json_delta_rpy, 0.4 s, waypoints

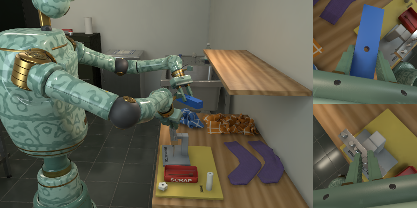R 533 -15 187, 37 47 -80, 78 -62 -1, 12. L 642 177 245, 28 -54 -80, -89 -46 0, 39. Base. Camera 312 -1068 696, 12 93 -35, 99 -13 0

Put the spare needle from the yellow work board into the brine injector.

{"right": {"position": {"x": -0.5, "y": -0.9, "z": -34.0}, "rotation": {"roll": 0.0, "pitch": -0.2, "yaw": -0.1}, "grip": 0.08}, "left": {"position": {"x": 0.0, "y": 0.1, "z": 0.3}, "rotation": {"roll": -0.1, "pitch": 0.0, "yaw": 0.0}, "grip": 0.29}, "base": {"forward": -0.1, "left": 0.0, "turn_left": 0.0}}
